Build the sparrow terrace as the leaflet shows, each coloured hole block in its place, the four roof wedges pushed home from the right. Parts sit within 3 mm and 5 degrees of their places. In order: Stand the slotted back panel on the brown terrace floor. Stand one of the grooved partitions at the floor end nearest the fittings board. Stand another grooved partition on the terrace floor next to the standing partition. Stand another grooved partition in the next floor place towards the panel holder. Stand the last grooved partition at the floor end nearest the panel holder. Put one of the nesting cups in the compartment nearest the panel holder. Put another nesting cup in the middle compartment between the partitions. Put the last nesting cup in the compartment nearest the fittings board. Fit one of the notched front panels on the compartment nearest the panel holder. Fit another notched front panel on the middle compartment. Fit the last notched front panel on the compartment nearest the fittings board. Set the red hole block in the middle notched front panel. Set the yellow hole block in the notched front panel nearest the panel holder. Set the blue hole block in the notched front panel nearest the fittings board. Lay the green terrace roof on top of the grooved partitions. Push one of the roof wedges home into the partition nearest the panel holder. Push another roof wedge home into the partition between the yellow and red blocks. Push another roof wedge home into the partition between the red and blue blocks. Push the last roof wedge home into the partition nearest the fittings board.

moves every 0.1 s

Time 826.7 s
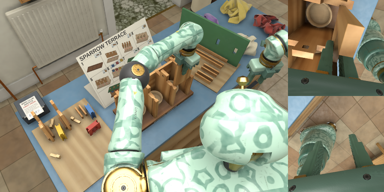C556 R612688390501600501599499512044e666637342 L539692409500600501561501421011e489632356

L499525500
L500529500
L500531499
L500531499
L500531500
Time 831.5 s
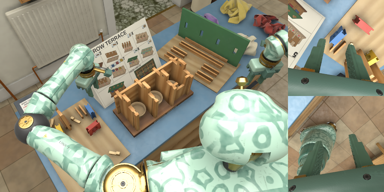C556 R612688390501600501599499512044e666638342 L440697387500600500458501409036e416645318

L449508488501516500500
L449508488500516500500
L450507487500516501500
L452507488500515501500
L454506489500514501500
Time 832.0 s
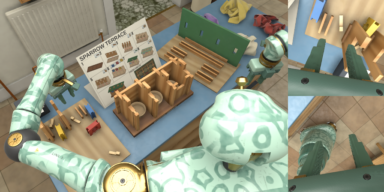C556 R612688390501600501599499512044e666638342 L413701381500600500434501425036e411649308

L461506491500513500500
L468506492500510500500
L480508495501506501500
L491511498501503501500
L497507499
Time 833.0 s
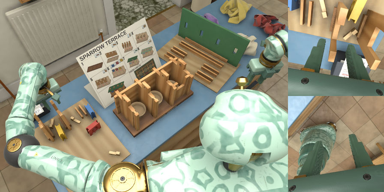C556 R612688390501600501599499512044e666638342 L398709377500600501423501437036e410652305

L500522500
L500525499e501505502
L501527499
L501527500
L500524500
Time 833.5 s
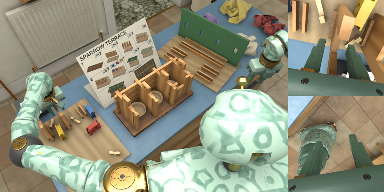C556 R612688390501600500599499512044e666637342 L398723378500600501423501436036e411656307

L500520500
L500516499
L500510499
L501505499
L501501500
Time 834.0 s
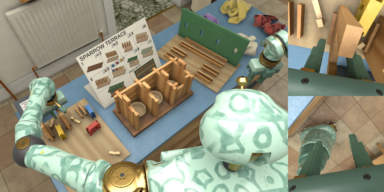C556 R612688390501600501599499512044e666637342 L398729377500600501423501436036e412659307

hold
L500499500500500500464
hold
hold
hold
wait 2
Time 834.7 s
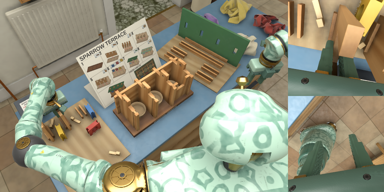C556 R612688390501600500599499512044e666637342 L398729378500600501423501436011e412659308

L500489499
L502478499500499500500
L513470499500495500500
L525467499500490500500
L535464498500486500500
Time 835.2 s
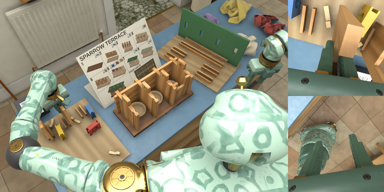C556 R612688390501600500599499512044e666637342 L405716377499600501430501429011e411655305

L540464497499484499500
L543465497499483499500
L543465497499483499500
L543465497499483499500e501484505
L543465498500483499500e502482507
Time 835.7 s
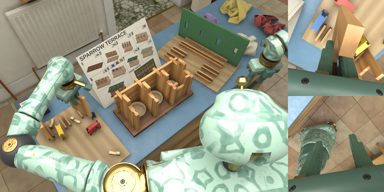C556 R612688390501600500599499512044e666638342 L428697375500600501455501411011e410647304

L544464498500483500500
L544464497499483500500
L543465497499483499500
L544465498499483499500
L546467500500482500500
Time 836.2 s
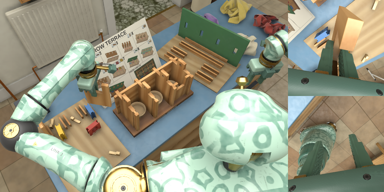C556 R612688390501600500599499512044e666637342 L451678374500600501485501401011e413637311

L548471501500482500500
L550477504500481499500
L551483508500481499500
L552490511500481500500
L552497514500482500500
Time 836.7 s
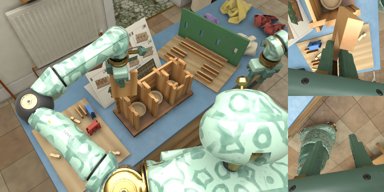C556 R612688390501600500599499512044e666637342 L478669378499600501520501402011e425624326

L552503516500482499500
L551508518500483499500
L550511519501483499500
L549512519501483499500
L547513519501484499500
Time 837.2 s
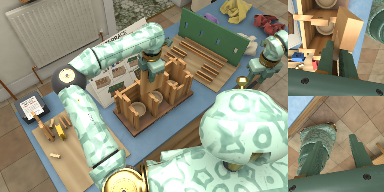C556 R612688390501600501599499512044e666637342 L506674387500600500550500413011e446620342

L543514517501486499500
L531519512501490500500
L519524507500494500500
L508523504500497499500
L502516501
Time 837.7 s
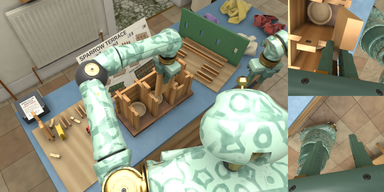C556 R612688390501600500599499512044e666637342 L518685392500600500562500421011e459624350

L500508499
hold
L500500500
L499500500
hold
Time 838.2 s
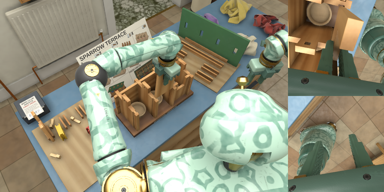C556 R612688390501600500599499512044e666637342 L518687392500600501562500421011e459626350

hold
hold
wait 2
L499499499501500499500
L499500499502500498500
L499501499502500498500
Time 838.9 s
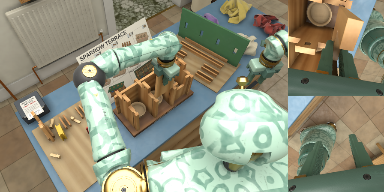C556 R612688390501600500599499512044e666637342 L517687392502600502562501421011e457626350

L500503500
L500504500
L500505500
L500505499501500499500
hold
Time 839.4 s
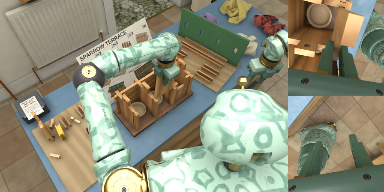C556 R612688390501600500599499512044e666637342 L518688392503600503561501421011e456627350

hold
L499504499
hold
L499502499500500499500
L499500499501499498500
L499498499502499497500
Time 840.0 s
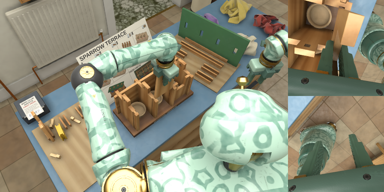C556 R612688390501600500599499512044e666638342 L518687392504600504562501422011e455627349

L499496499502500497500
hold
hold
L501499499501500500500
hold
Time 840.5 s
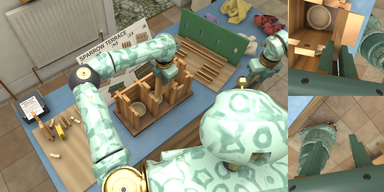C556 R612688390501600500599499512044e666637342 L518687392507600507562501421011e453627349

hold
L500501500
L501503500
L501504500
L500504500
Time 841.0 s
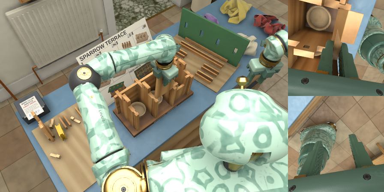C556 R612688390501600500599499512044e666637342 L518688392507600507562501421011e454628349

L500503500
hold
hold
hold
L499509499
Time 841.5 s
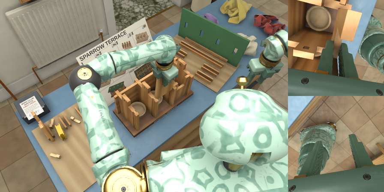C556 R612688390501600500599499512044e666637342 L518689392507600507562501421011e454629349

L499520499500500499500
L500529499
L499534499501500499500
L500536499
L500535499
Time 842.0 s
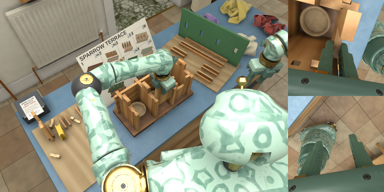C556 R612688390501600500599499512044e666638342 L518706392508599507562501421011e452638350

L500535499
L499533499
L499527499501500499500
L499520499
L500513499
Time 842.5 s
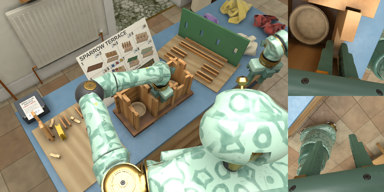C556 R612688390501600501599499512044e666637342 L517721392509599508562501421011e453649351

L500509500
hold
hold
hold
L500501499500500500525
hold
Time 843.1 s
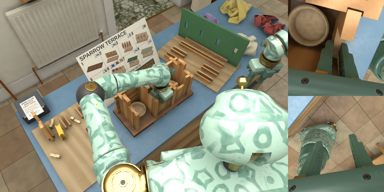C556 R612688390501600500599499512044e666637342 L517723392509599508562501422026e453650351

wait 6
L500499500
hold
hold
hold
L500490499
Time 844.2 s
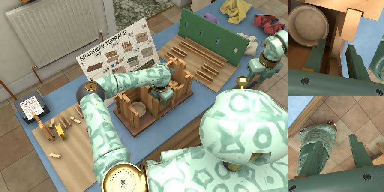C556 R612688390501600500599499512044e666637342 L518723392509599508562501421036e453650351

L500478499
L500467500
L499459500
L497452499500501500500
L492450497500503500500
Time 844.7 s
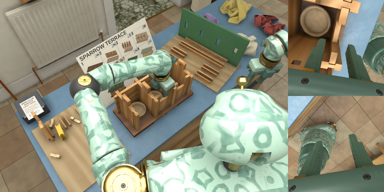C556 R612688390501600500599499512044e666637342 L517702392509599508561501421036e451639350

L481454495500506501500
L469461492499510501500
L458471490499513501500
L452481489499515501500
L449488488499516502500
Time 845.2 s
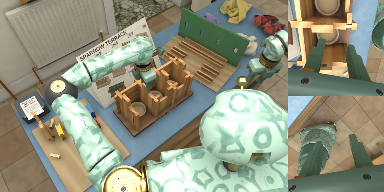C556 R612688390501600500599499512044e666638342 L497685387509599506543502410036e437631340

L448490488499517502500
L448491488499517502500
L447491488499517501500
L447493487499517502500
L447494487499517502500
